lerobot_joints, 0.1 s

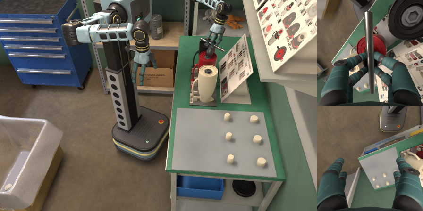R joints 9 105 3 111 -72 96 111, 382 -418 491, 0 0 -100, 0 100 0, 112, tips 19 -66 131, 19 66 131, -19 66 131, -19 -66 131. L joints 64 42 -64 86 -92 91 107, 505 166 327, -12 -29 -95, 36 88 -31, 8, tips 21 12 129, 19 -12 130, -19 -11 130, -19 14 130. Torso joints 910. Base. Camera 922 -1223 1284, -35 59 -72, 88 47 -4
{"right_j1.pos": 8.9, "right_j2.pos": 104.7, "right_j3.pos": 3.1, "right_j4.pos": 110.8, "right_j5.pos": -72.0, "right_j6.pos": 95.9, "right_j7.pos": 111.0, "right_grip.pos": 100, "right_thumb_x.pos": 18.6, "right_thumb_y.pos": -65.9, "right_thumb_z.pos": 131.1, "right_index_x.pos": 18.6, "right_index_y.pos": 65.7, "right_index_z.pos": 131.2, "right_middle_x.pos": -18.6, "right_middle_y.pos": 65.7, "right_middle_z.pos": 131.2, "right_ring_x.pos": -18.6, "right_ring_y.pos": -65.7, "right_ring_z.pos": 131.2, "left_j1.pos": 64.3, "left_j2.pos": 41.5, "left_j3.pos": -63.9, "left_j4.pos": 85.7, "left_j5.pos": -92.2, "left_j6.pos": 91.4, "left_j7.pos": 107.4, "left_grip.pos": 7, "left_thumb_x.pos": 20.6, "left_thumb_y.pos": 12.2, "left_thumb_z.pos": 128.8, "left_index_x.pos": 18.6, "left_index_y.pos": -12.3, "left_index_z.pos": 129.6, "left_middle_x.pos": -18.6, "left_middle_y.pos": -10.9, "left_middle_z.pos": 129.6, "left_ring_x.pos": -18.6, "left_ring_y.pos": 14.2, "left_ring_z.pos": 129.9, "t1.pos": 910.0, "forward.pos": 0.0, "left.pos": 0.0, "turn_left.pos": 0.0}

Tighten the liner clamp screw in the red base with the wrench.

{"right_j1.pos": 9.5, "right_j2.pos": 104.5, "right_j3.pos": 2.7, "right_j4.pos": 111.0, "right_j5.pos": -72.1, "right_j6.pos": 96.1, "right_j7.pos": 111.1, "right_grip.pos": 100, "right_thumb_x.pos": 18.6, "right_thumb_y.pos": -65.8, "right_thumb_z.pos": 131.2, "right_index_x.pos": 18.6, "right_index_y.pos": 65.7, "right_index_z.pos": 131.2, "right_middle_x.pos": -18.6, "right_middle_y.pos": 65.7, "right_middle_z.pos": 131.2, "right_ring_x.pos": -18.6, "right_ring_y.pos": -65.7, "right_ring_z.pos": 131.2, "left_j1.pos": 64.1, "left_j2.pos": 41.5, "left_j3.pos": -64.1, "left_j4.pos": 87.3, "left_j5.pos": -92.9, "left_j6.pos": 90.9, "left_j7.pos": 108.7, "left_grip.pos": 0, "left_thumb_x.pos": 18.2, "left_thumb_y.pos": -6.6, "left_thumb_z.pos": 118.9, "left_index_x.pos": 18.6, "left_index_y.pos": 20.5, "left_index_z.pos": 108.7, "left_middle_x.pos": -18.6, "left_middle_y.pos": 19.9, "left_middle_z.pos": 108.6, "left_ring_x.pos": -18.6, "left_ring_y.pos": -18.8, "left_ring_z.pos": 109.7, "t1.pos": 910.2, "forward.pos": 0.0, "left.pos": 0.1, "turn_left.pos": 0.0}
